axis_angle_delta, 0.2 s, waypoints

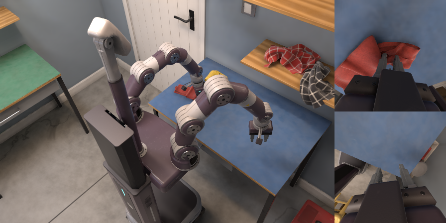R 378 -362 952, 14 1 -99, 63 -78 8, 50. L 508 110 784, 3 -11 -99, -58 -81 8, 22. Base. Camera -384 -659 2066, 41 51 -76, 70 -71 -9

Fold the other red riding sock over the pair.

right position: 0.0 0.0 0.0
left position: 0.1 0.2 0.0; rotation: 0.13 -0.98 -0.13 0.1
base: 0.0 0.0 0.0
